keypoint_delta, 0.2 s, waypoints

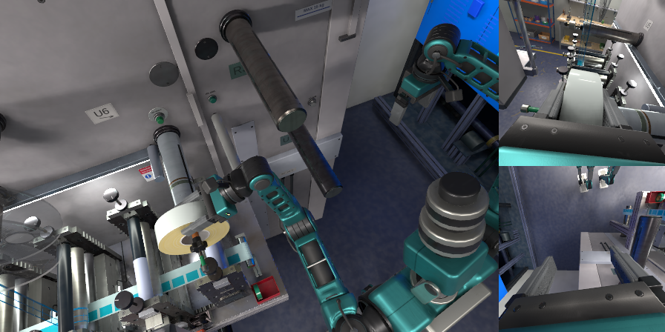R 359 674 579, 0 100 0, -85 0 -53, 94. L -226 680 297, -86 39 -31, -34 0 94, 55. Camera 2065, -9 84 54, 99 11 0

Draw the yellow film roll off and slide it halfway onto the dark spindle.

R502500499500500501500499501 L505495500503498490496498509
